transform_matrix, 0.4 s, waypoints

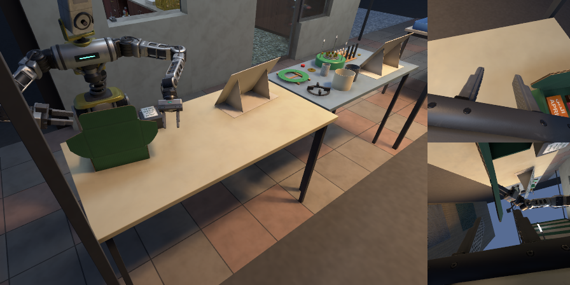R 560 -147 312, 9 93 -36, -99 11 3, 52. L 615 245 177, 68 -29 -68, -41 -91 -2, 50. Base. Camera 1600 -56 881, -69 37 -62, 48 88 -1
right matrix: -0.067 -0.994 0.092 0.560 -0.354 0.110 0.929 -0.147 -0.933 0.029 -0.359 0.312; gripper: 0.052
left matrix: 0.609 -0.415 0.676 0.615 -0.293 -0.910 -0.294 0.245 0.737 -0.019 -0.676 0.177; gripper: 0.050
base: 0.000 0.000 0.000

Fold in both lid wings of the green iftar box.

right matrix: -0.091 -0.991 0.094 0.566 -0.352 0.120 0.928 -0.099 -0.932 0.051 -0.360 0.292
